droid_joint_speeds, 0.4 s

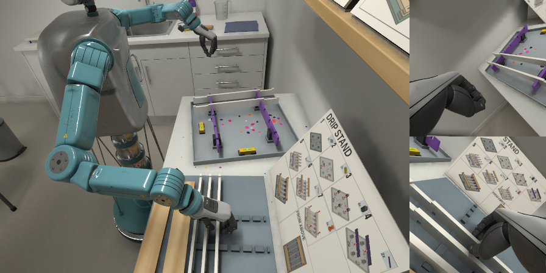R joints -24 52 41 90 64 -57 -11, 335 -639 42, 0 0 -100, 97 -26 0, 19, tips 15 30 124, 21 63 125, 4 64 125. L joints 82 50 -72 120 58 -77 51, 483 158 212, 0 0 -100, -95 32 0, 0, tips 14 -42 123, 21 -50 125, 4 -49 124. Torso joints 355. Base. Camera 282 -989 675, 9 76 -65, 98 -19 -8

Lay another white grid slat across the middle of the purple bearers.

[0.00, 0.00, 0.00, 0.00, 0.00, 0.00, 0.00, 0.91, 0.000, 0.014, -0.001, 0.001, -0.017, -0.002, 0.000, -0.010, 0.000, 0.00, 0.00, 0.00, 0.00, 0.00, 0.00, 0.00, 1.00, 0.000, 0.000, 0.000, 0.000, 0.000, 0.000, 0.000, 0.000, 0.000, 0.000, 0.000, 0.000, 0.000]
